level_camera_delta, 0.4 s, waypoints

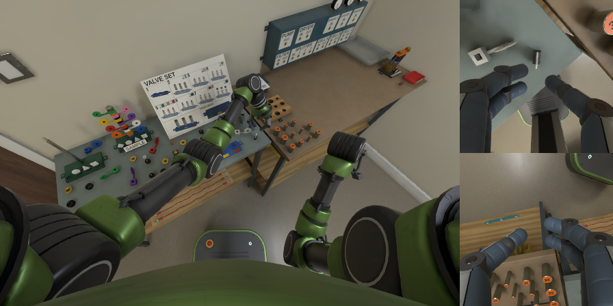R 390 636 283, 0 100 0, -93 0 -37, 20, tips 0 -19 145, 12 18 147, -12 18 147. L 136 673 531, 0 100 0, 92 0 -39, 20, tips 0 19 146, 12 -18 146, -12 -18 146. Base. Head 0 60. Camera 1551, 0 87 50, 100 0 0

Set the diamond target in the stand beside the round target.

R500500500500500500501t500500500i500501500m500501500 L500563503500498500499t500500500i500500500m500501500 B500500500
